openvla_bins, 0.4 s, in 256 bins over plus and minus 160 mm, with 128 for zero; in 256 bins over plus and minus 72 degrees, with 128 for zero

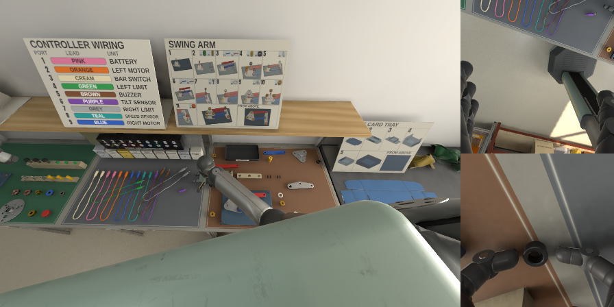R -108 176 860, 0 56 83, -93 -30 20, 35, tips 0 -27 129, 23 102 129, 0 25 130, -23 103 129. L -485 21 268, 0 56 83, 97 -19 13, 126, tips 0 76 145, 23 -74 147, 0 -74 147, -23 -74 147. Base. Head -13 56. Camera 1614, 0 -56 -83

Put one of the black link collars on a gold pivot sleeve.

128 129 128 128 128 128 52 128 132 128 128 128 128 128 124 128 128 128 128 128 128 128 128 128 128 255 128 128 128 128 128 128 128 128 128 128 128 128 128 128 128 128 128
